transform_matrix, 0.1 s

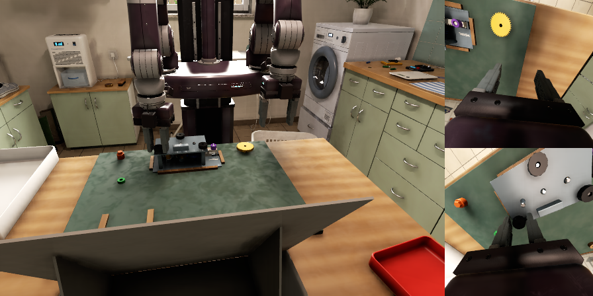R 371 -200 87, 0 0 -100, 27 96 0, 32. L 381 133 147, 0 -2 -100, 1 100 -2, 70. Base. Camera 1026 -135 444, -86 15 -49, 17 99 1
right matrix: -0.963 0.268 -0.003 0.371 0.268 0.963 -0.001 -0.200 0.003 -0.002 -1.000 0.087; gripper: 0.032
left matrix: -1.000 0.010 -0.004 0.381 0.010 1.000 -0.016 0.133 0.004 -0.016 -1.000 0.147; gripper: 0.070
base: 0.000 0.000 0.000

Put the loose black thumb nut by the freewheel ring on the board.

right matrix: -0.960 0.281 0.004 0.371 0.281 0.960 0.004 -0.199 -0.002 0.005 -1.000 0.088
left matrix: -1.000 0.010 -0.004 0.380 0.010 1.000 -0.015 0.133 0.004 -0.015 -1.000 0.147
